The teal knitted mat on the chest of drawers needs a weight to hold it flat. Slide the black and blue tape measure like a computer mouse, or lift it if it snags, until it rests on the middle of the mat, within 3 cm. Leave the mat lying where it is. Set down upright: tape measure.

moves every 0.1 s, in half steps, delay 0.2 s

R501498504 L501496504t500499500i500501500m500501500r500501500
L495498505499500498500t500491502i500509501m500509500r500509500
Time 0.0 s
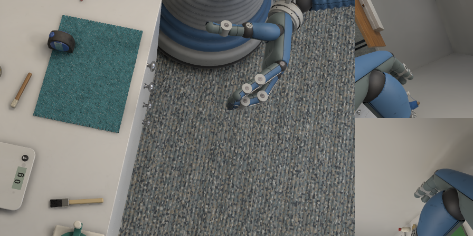C571 R437822522485490402409540510154t526483696i537667699m507668700r478668694e429733590 L548807393407483469469495595154t526517696i537333699m507332700r478331694e695779453

L486500510499502496500t500489502i500513501m500512500r500512500
L464508519497506490500t500484501i500514501m500512500r500512500
L440514530498508484500t500488500i500512500m500512500r500512500
L414524541497512476500t500491499i500511500m500512500r500512500
L393530549496514470500t500489500i500511500m500512500r500512500
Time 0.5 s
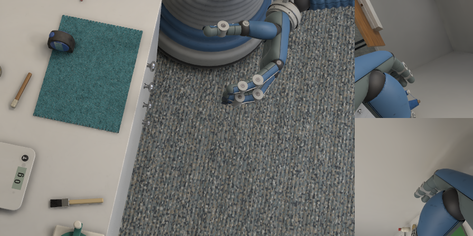C571 R437822522485490402409540510154t526483696i537667699m507668700r478668694e429733590 L543808395405486471471497596126t527500698i537350700m507347699r478346694e691778449

L384532554495516468500t500488500i500512500m500512500r500512500
L384534554495516468500t500488500i500511500m500512500r500512500
L386534551495516468500t500490500i500511500m500512500r500512500
R501496504 L384536552496518466500t500491500i500505500m500511500r500511500e335428402
L378540554496518466500t500492500i500505500m500505500r500505500e330432409
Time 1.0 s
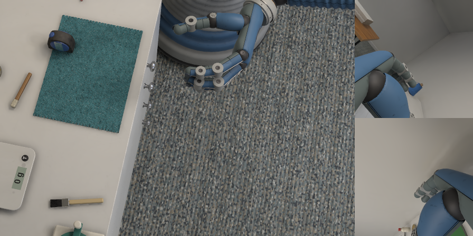C571 R437822522485490402409540510154t526483696i537667699m507668700r478668694e429733590 L522817404402505480480505598091t527484698i537368700m507367700r478366694e668767427

L376544554496518464500t500498500i500504500m500504500r500504500
L374544555494518464500t500498500
L374546555494518464500t500498500m500502500
L374548555496518464500t500499500
L376550552496518464500t500497500i500502500m500501500
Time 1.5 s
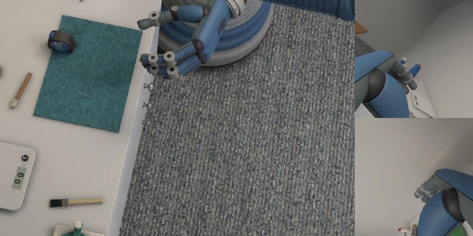C571 R437822522485490402409540510154t526483696i537667699m507668700r478668694e429733590 L497827415404528491494511599078t527477698i537374700m507374700r478373694e633755412

L377554550496518464500t500499500i500500499
L380558545494518464500i500500499
L387560541494516466500i500499500
L401556532496514470500
L424548524497512474500e397484517
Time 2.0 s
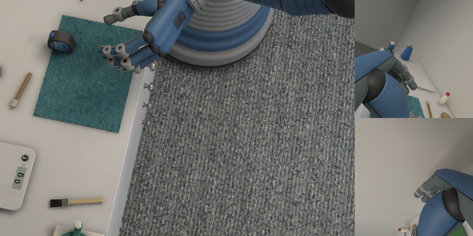C571 R437822522485490402409540510154t526483696i537667699m507668700r478668694e429733590 L472841424413549501509514599075t527476698i537374699m507375700r478373694e599747410

L448534515497508482500e432490511
L471522506499506488500m500499500
hold
L496500501
hold
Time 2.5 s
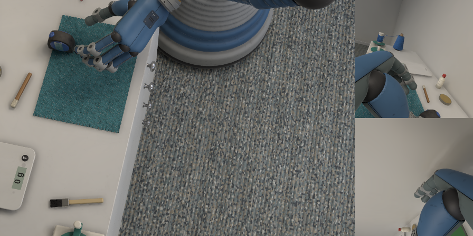C571 R437822522485490402409540510154t526483696i537667699m507668700r478668694e429733590 L462849428420559505516514598076t527476698i537374700m507374700r478373694e586745412

hold
hold
hold
L501494504
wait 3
L493502506t499499500i500502500m500502500r500502500
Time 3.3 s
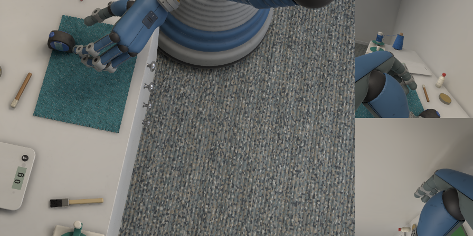C571 R437822522485490402409540510154t526483696i537667699m507668700r478668694e429733590 L461849428420560506517514598076t527476698i537374700m507374700r478373694e585744412

L484510509t500498500i500501500m500501500r500505500
L465524514t500493500i500503500m500502500
L447536519t500495500i500505500m500505500r500505500
L434546523t500496500r500504500
L427550523t500497500i500505500m500505500r500505500
L435544521498502499500t500496500i500505500m500505500r500504500
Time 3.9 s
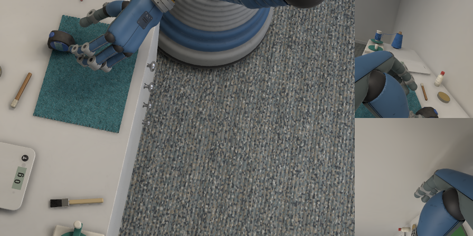C571 R437822522485490402409540510154t526483696i537667699m507668700r478668694e429733590 L455853430420560506517513598066t527470698i537379700m507378700r478379694e576748414

L446536515i500505500m500505500r500505500
L464522512t499496500i500505500m500505500r500504500
L477512509500500500500t499492500i500508500m500508500r500507500
L487504506t500489500i500512500m500512500r500512500
L493502504t500489500i500512500m500512500r500512500
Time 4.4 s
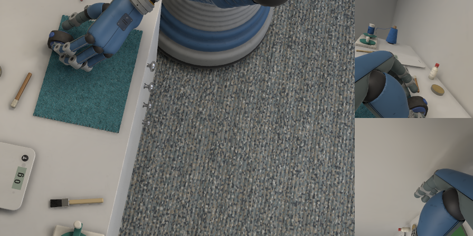C571 R437822522485490402409540510154t526483696i537667699m507668700r478668694e429733590 L444861432420560506518514597056t527466698i537385700m507385700r478386694e565753417

Lt500489500i500512500m500512500r500511500
Lt500491500i500501500m500505500r500505500
Lt500500499i500502500m500501500r500504500
Lt500496498i500504498m500500499r500503500
Lt500492497i500509497m500502498
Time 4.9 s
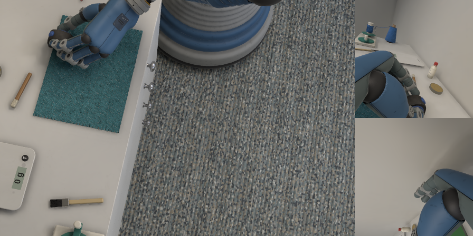C571 R437822522485490402409540510154t526483696i537667699m507668700r478668694e429733590 L442862433420560506518514597029t527453699i537397700m507400700r478401694e563754418

Lt501487497i500509498m500503499
Lr500502499
hold
L502494501
L506492498
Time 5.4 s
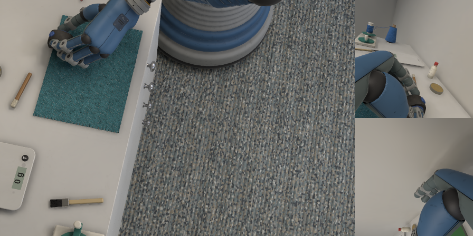C571 R437822522485490402409540510154t526483696i537667699m507668700r478668694e429733590 L442862433420560506518514597028t527453698i537399700m507401699r478403694e563754418

L514490490m500502499
L527492478
L541492463
L554494449e560498479
L563494438e578496474
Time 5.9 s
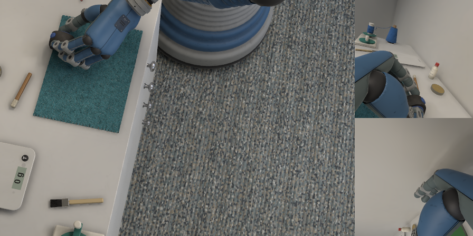C571 R437822522485490402409540510154t526483696i537667699m507668700r478668694e429733590 L444862431420560506518514597028t527454698i537400700m507401699r478404693e565753417

L569494435
L567494437
L559494446
L547496460
L530498475
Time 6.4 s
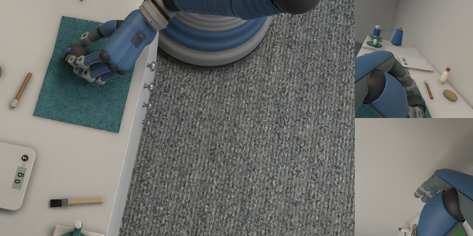C571 R437822522485490402409540510154t526483696i537667699m507668700r478668694e429733590 L456862419420560506518514597027t527454698i537400700m507401699r478404693e580752412

L517502487
hold
hold
hold
L501498502t501491498i500506498r500501500
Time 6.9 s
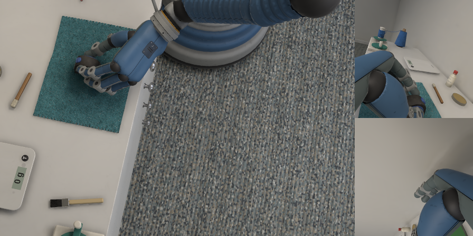C571 R437822522485490402409540510154t526483696i537667699m507668700r478668694e429733590 L462862413420560506518514597027t527454698i537400700m507401699r478404693e588751410

Lt500497500i500502500m500501500
L501498502t500501500i500499500m500499500r500499500
Lt500502500i500498500m500497500r500497500
Lt500503500i500497500m500496500r500496500
Lt500504500i500496500m500495500r500495500
Lt500504500i500492500m500493501r500489500
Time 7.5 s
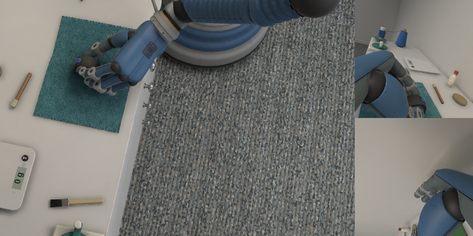C571 R437822522485490402409540510154t526483696i537667699m507668700r478668694e429733590 L462863413420560506518514597032t527456698i537398700m507399699r478402694e587751411

L501496504i500494499m500494500
Lm500496500
hold
Lt500503500i500497500m500496500r500496500
L507490502t500511500i500489500m500488500r500488500
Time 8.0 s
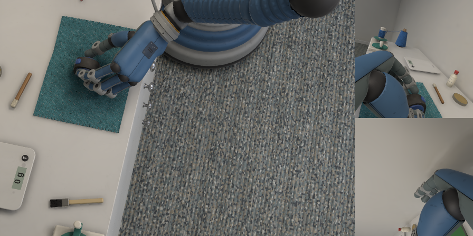C571 R437822522485490402409540510154t526483696i537667699m507668700r478668694e429733590 L462863413420560506518514597043t527460698i537390699m507391699r478390694e587751410

L515484500t500519500i500482500m500483500r500481500
L530470498m500484500
L545456496
L560434493
L574418489
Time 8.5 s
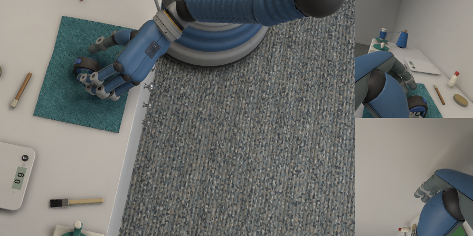C571 R437822522485490402409540510154t526483696i537667699m507668700r478668694e429733590 L466859413420560506518514597080t527478698i537372699m507372699r478371694e592749410

L580404488
L582400487
L576402489e644470515
L568404489
L554416493
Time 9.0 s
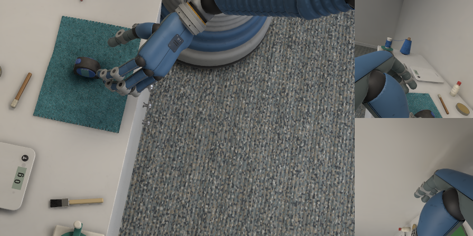C571 R437822522485489402409540510154t526483696i537667699m507668700r478668694e429733590 L481842410421560506518514597082t527479698i537372699m507371699r478371694e618740411

L541432497
L525456499
L513476502
hold
hold
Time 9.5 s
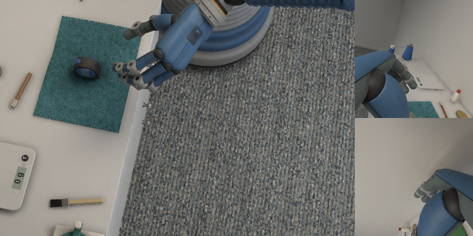C571 R437822522485489402409540510154t526483696i537667699m507668700r478668694e429733591 L489831408421560506518514597082t527479698i537372699m507371699r478371694e635739414

hold
hold
hold
hold
hold
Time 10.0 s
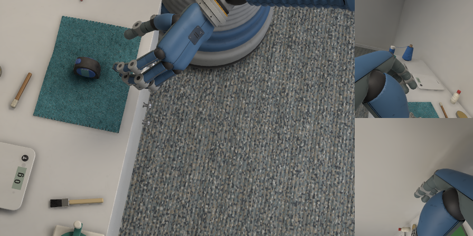C571 R437822522485490402409540510154t526483696i537667699m507668700r478668694e429733590 L489830408420560506518514597082t527479698i537372699m507371699r478371694e637739415

hold
hold
hold
